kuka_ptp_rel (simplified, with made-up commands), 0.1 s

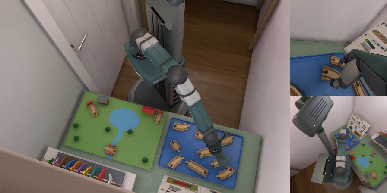R joints -93 71 61 11 17, 1 741 830, -18 2 -98, 19 98 -1, 32, tips 16 14 124, 15 80 125, 6 44 74. Torso joints 682. Base. Camera 366 778 2308, -12 -38 -92, -86 51 -9

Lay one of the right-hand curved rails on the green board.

PTP_REL {A1 0.00, A2 0.40, A3 -0.40, A4 0.02, A5 -1.61}
GRIP(32.5)
